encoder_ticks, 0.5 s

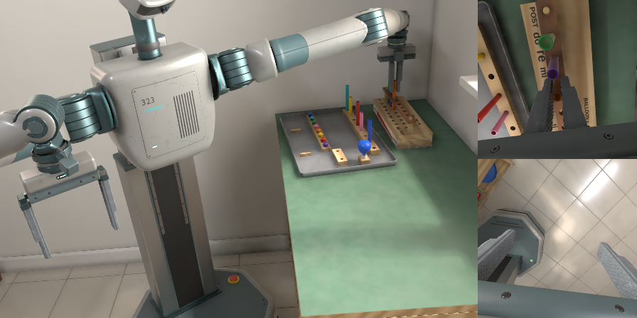R joints 101 69 -77 132 -71 105 -114, 413 -344 288, 0 0 -100, 0 -100 0, 128. L joints 111 64 91 61 72 78 25, 69 935 142, 0 0 -100, 54 84 0, 12. Torso joints 672. Base. Camera 1252 -414 833, -78 42 -48, 52 84 -12
3201,2828,1176,3545,1245,3240,752,128,3310,2776,3082,2737,2869,2932,2330,12,672,0,0,2048

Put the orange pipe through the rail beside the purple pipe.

3202,2828,1176,3545,1245,3241,752,128,3316,2772,3069,2740,2870,2938,2328,26,671,0,0,2048
